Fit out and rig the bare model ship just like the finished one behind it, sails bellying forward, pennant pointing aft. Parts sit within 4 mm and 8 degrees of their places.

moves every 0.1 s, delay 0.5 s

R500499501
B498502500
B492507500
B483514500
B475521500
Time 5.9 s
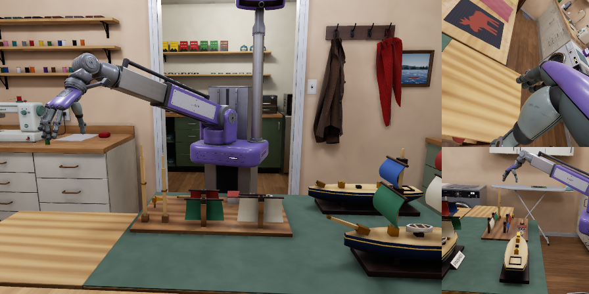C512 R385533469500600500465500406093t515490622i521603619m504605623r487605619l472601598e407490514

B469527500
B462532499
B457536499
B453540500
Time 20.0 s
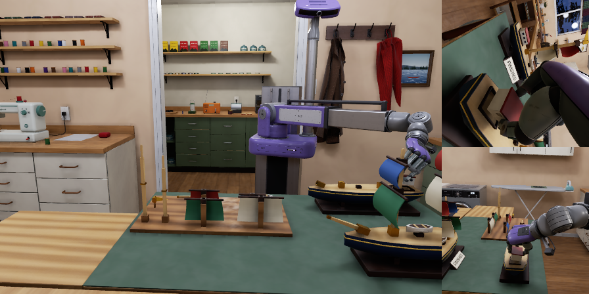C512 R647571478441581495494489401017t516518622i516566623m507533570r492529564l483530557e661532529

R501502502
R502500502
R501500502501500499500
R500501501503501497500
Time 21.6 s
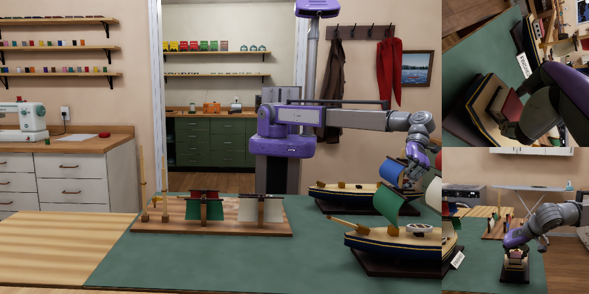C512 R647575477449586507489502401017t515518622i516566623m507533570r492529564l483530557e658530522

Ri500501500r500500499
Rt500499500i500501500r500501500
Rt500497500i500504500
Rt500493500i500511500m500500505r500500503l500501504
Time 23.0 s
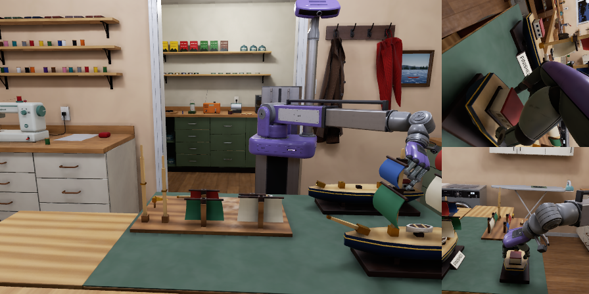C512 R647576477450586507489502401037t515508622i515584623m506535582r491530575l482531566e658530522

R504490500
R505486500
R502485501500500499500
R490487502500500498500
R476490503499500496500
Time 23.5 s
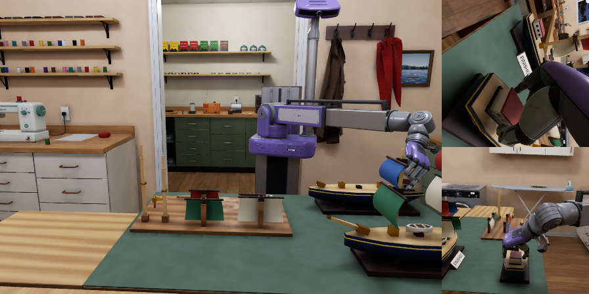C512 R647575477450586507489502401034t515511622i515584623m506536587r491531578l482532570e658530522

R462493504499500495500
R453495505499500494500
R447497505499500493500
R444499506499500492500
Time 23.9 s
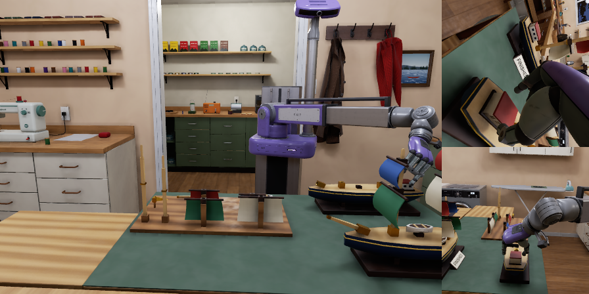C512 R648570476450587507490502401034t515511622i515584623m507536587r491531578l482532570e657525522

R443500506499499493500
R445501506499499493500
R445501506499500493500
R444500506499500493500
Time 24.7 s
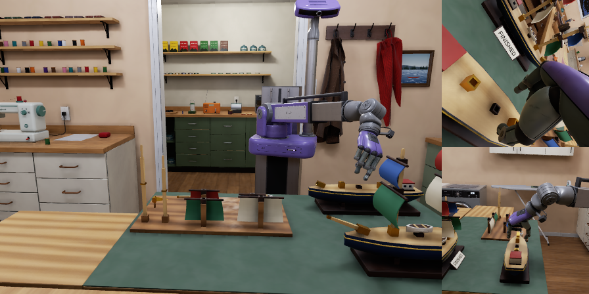C512 R608569481468595504491501400034t515511622i515584623m507536587r491531578l482532570e612522531

R443501506499500493500
R444501506499500493500
R444502506499500493500
R445504506499500494500
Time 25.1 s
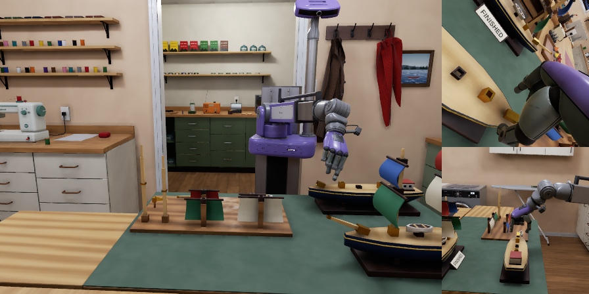C512 R585569483478598503491501400034t515511622i515584623m507536587r491531578l482532570e587522535

R446508506499500494500
R452512506500500494500
R465516504500500496500
R478517503499500498500
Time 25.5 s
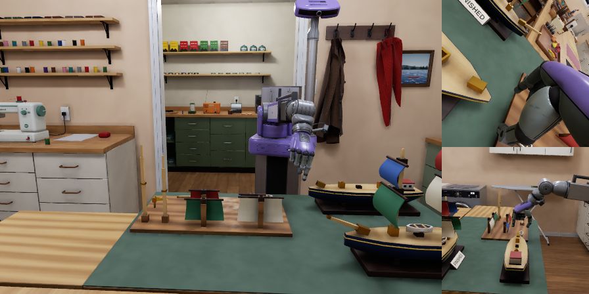C512 R561570486489599501492500400034t515511622i515584623m507536587r491531578l482532570e563523539

R490515502
R498511501500500500500
R500505501
hold
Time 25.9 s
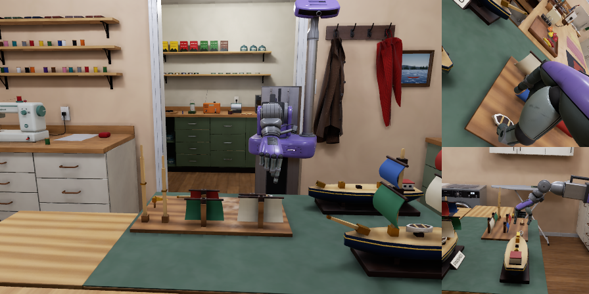C512 R540575488498600501492500400034t515511622i515584623m507536587r491531578l482532570e544527540

hold
R500503500
R500508500t500504500i499497500
R499514500500499499500t500507500i499493500
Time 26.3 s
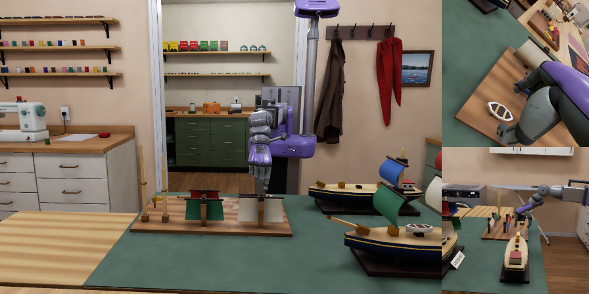C512 R536581488500600500492500400034t515511622i515584623m507536587r491531578l482532570e542531541

R499517500t500510500i500490500
R499515501t500501500i500499500r500500499
R500511501t501505499i501494500m500499497r500500497l501500498
Rt500496500i500497500m499500500r500500499l500500501
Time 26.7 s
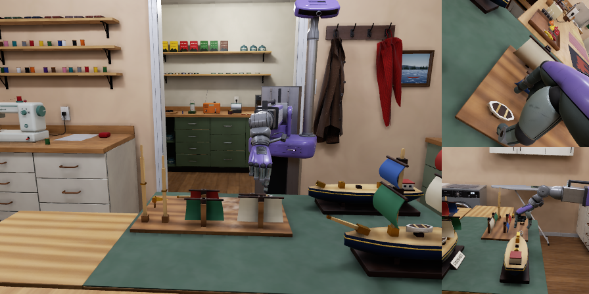C512 R536582488499600500492500400034t515511622i515584623m507536587r491531578l482532570e542533541

R500501501t499500500m500500501
Rt500501500r500500501
R499499501t500504500
Ri500496500m500500499r500500499l501500500
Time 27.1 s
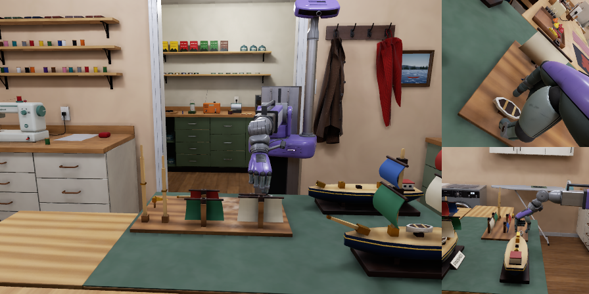C512 R536589488500600500493500400023t515518622i515577623m507536587r491531578l482532570e541538541

Rt501509499i501490499m500499497r500499497l501500498
Rt500502500i500496500m500501500r500500499l500501500
Rt500504500i500496500m500501501
Rt499505501i499498500r500500501
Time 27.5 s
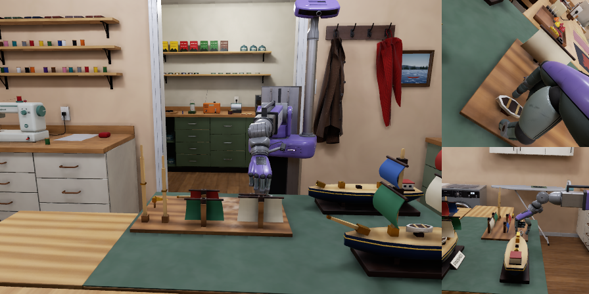C512 R537590488500600500493500400021t515519622i515573623m506536587r492531578l482532570e541539541

Rt499509500i500496499
Rt500504500i501496500
Ri500499500
Rt501506498i501493499m500499498r500500498l501499499
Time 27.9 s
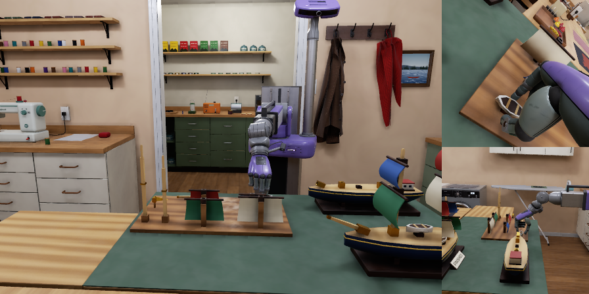C512 R536590488500600500493500400012t516524622i516567623m507536586r492531577l482532569e541539541

Rt501512496i501487497m500498496r500499496l501499496
Rt501515495i502484496m500498496l502499496
Rm500498496r500499496l502500496
Rt501516495i502485496m500498496r500499496l502500496
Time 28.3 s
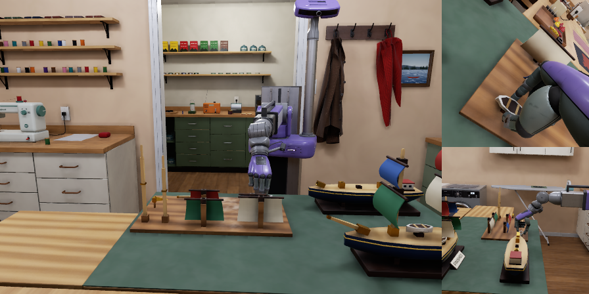C512 R536590488500600500493500400007t515529622i516565623m506537587r492531578l481533570e541539541

Rt502516495m500498496r500499496l501499496
Rm500499496r500499496l501499496
Rm500499496r500499496l500499496
Rm500499496r500499496
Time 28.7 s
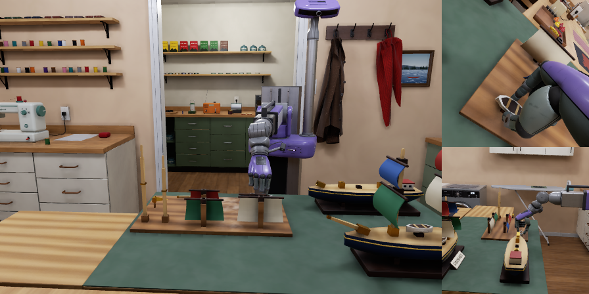C512 R536590488500600500493500400004t515530622i516563622m507535583r492530575l483532566e541539541

R500497501m500499496r500499496l500500497
R500492501m500499496r500499496
R500486501
R501480501m500500497r500500497
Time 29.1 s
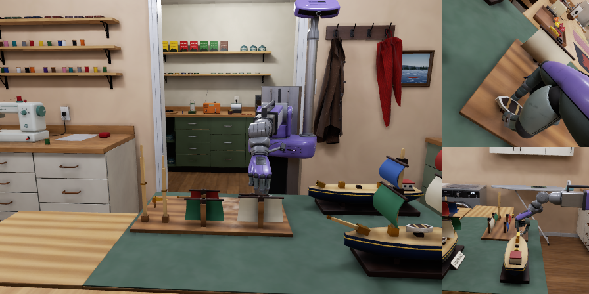C512 R536590488500600500493500400003t515530622i516563622m507533578r492529571l484531561e541539541

R506473500
R515466499
R527464499m500500498r500501498
R538468498
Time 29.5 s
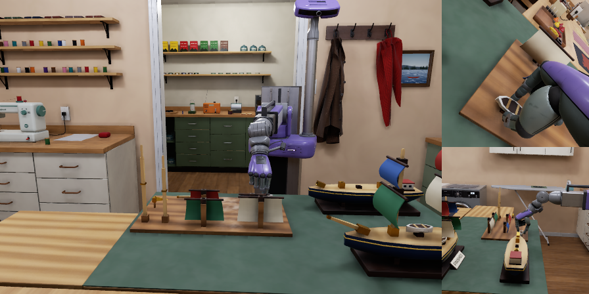C512 R536588488500600500493500400003t515530622i516563622m507532574r492528567l483531558e541536541

R546474497
R551482497
R552487496
R554491496
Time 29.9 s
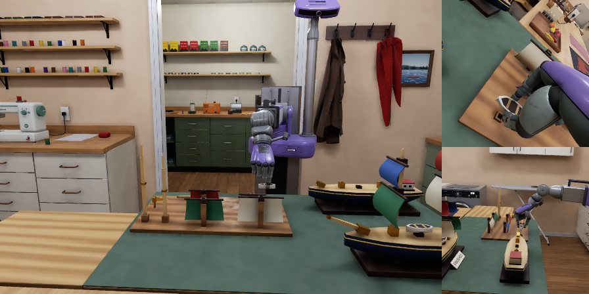C512 R541576488500600500493500400003t515530622i516563622m507532571r492528565l483531557e547526540

R553492496
R553493497
R553493497500499499500
R554495497
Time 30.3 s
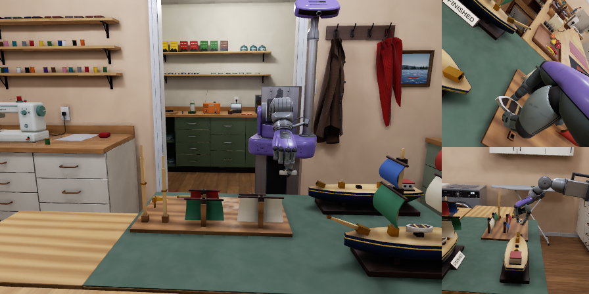C512 R561566486500600500493500400003t515530622i516563622m507532570r492529565l483531557e564519538

R552498496
R549501496
R541506497
R528512499
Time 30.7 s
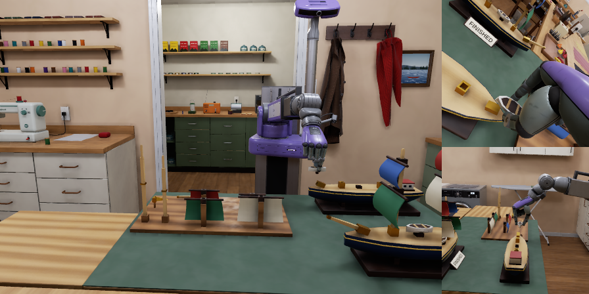C512 R585563483500600500493500400003t515530622i516563622m507532570r492529565l483531557e583516536

R515515500
R505513501
R500509501
hold
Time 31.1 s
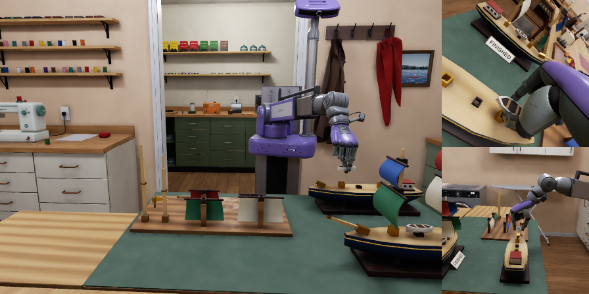C512 R607563481500600500494500400003t515530622i516563622m507532570r492529565l483531557e601517533

hold
hold
hold
hold
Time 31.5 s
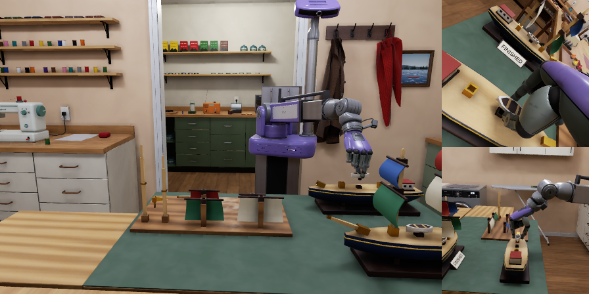C512 R613569481500600500494500400003t515530622i516563622m507532570r492529565l483531557e604522533

R498499501
hold
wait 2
R499500500
R499502499501501500500
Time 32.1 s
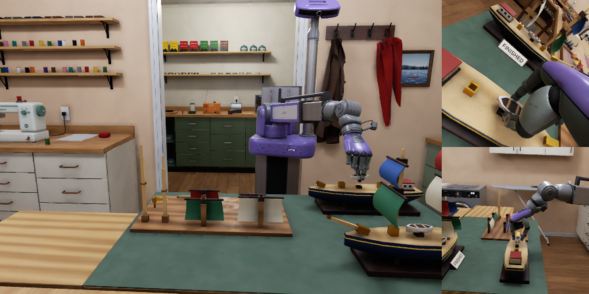C512 R613570480501600500494500400003t515530622i516563622m507532570r492529565l483531557e604522533

R500504499501501501500
R500505500
R499505501500501500500
R499504501t503516494r499500498l501500500
R499504501
R500504501
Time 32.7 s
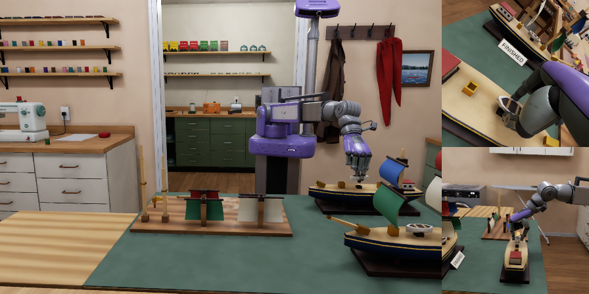C512 R613571480500600501493501400003t515530622i516563622m507532570r492529565l483531557e604523532

R499503501
R499502501
R499501501
R500500500
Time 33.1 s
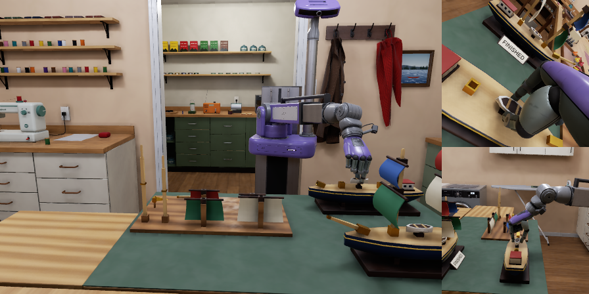C512 R613573480500600501492501400003t516530622i516563622m507532570r492528564l483531557e604525532

hold
hold
Rt502513496i502487497l500500501
Rt501506499i501495499r500500499l500500501
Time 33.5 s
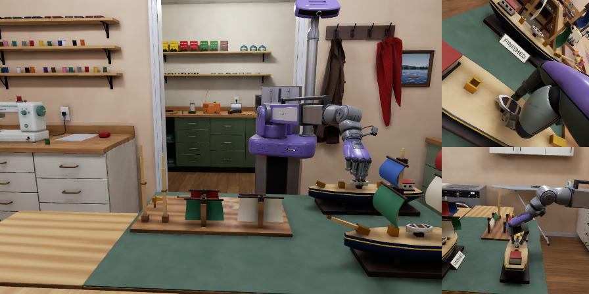C512 R613575480500600501492501400002t516530622i516564622m507532570r492528564l483531556e604526532

Rt500499500i500501500r501500500l501500500
Rr501500500l501500500
Ri500501500r499500500
Rt500500499i500501500r499500500
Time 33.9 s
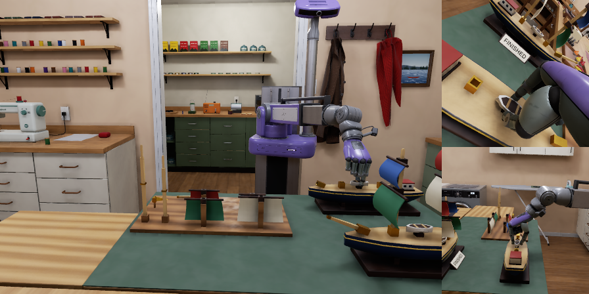C512 R613575480500600501492501400003t516530622i516563622m507532570r492528564l483530556e605526532

Rt500498500i500502500
R499499501t500493500i500506500m500500503r500500503l500500502
Rt500494500i500507500m500501507l500501508
Rt500496500r499502509l500500507
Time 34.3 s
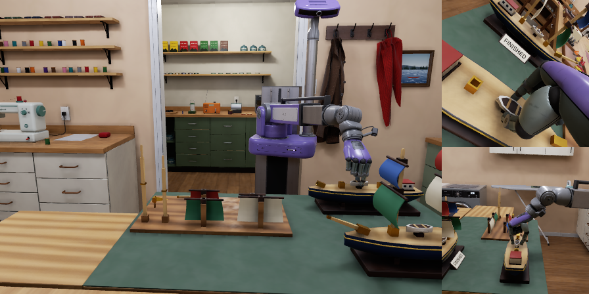C512 R613575480500600501492501400006t516528622i516565622m507532570r493528565l483530556e605526532

Ri499502500m500503510l499501509
R499495501i499501500m500502506r500501505l500501507
R499490501m500502506r500501503
R498486501r500501503
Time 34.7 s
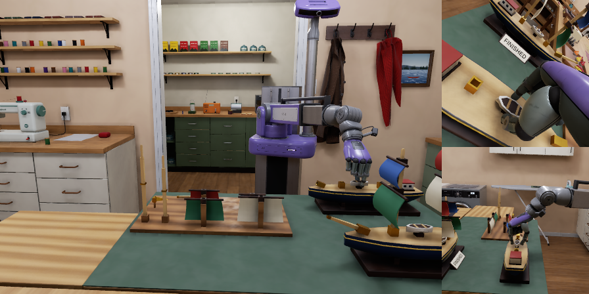C512 R613575480500600501492501400013t516523622i516570622m507532573r492528567l483530559e605526532

R496483501m499501503l500501502
R487485502500500499500m499501503l500501502
R476488503l500501502
R463493504500500498500m500501502
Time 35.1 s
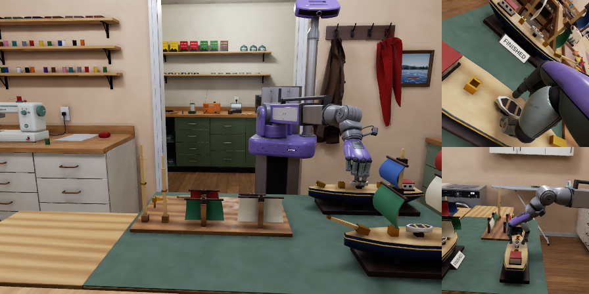C512 R613573480500600501492501400017t515522622i515573622m507535582r492530576l482531568e604525532

R453497504500500497500
R447500505
R447502505499500498500
R447503505499500497500
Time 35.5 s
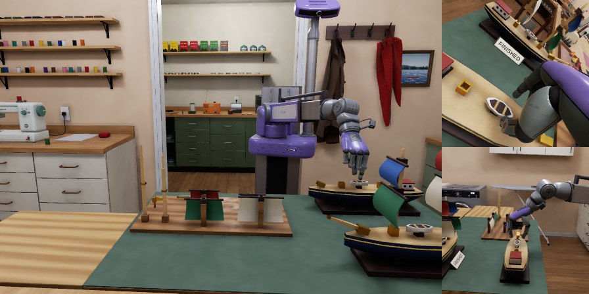C512 R607567480501600501492501400017t516522622i515573622m506536585r491531578l482532570e600520532

R445504506500500497500
R445504506500500498500
R446504505500500498500
R446503505500500497500
